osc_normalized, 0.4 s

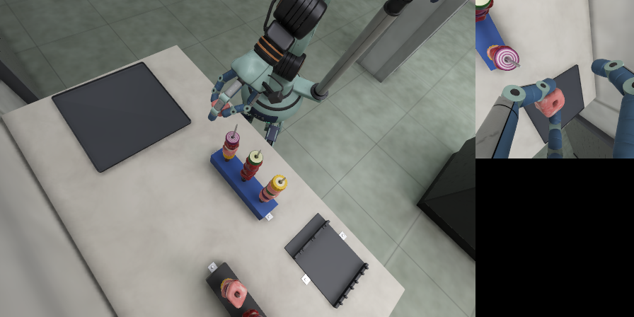R 448 -118 303, 51 -32 -80, 12 -89 44, 57, tips 0 -7 147, 50 29 147, -38 22 147. Base. Camera 773 -45 743, -44 0 -90, -32 93 16

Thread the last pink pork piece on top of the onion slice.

[-0.037, 0.185, 0.052, -0.189, -0.089, 0.054, 0.41, 0.000, 0.000, 0.000, 0.000, 0.000, 0.000, 0.000, 0.000, 0.000, 0.000, 0.000, 0.000]
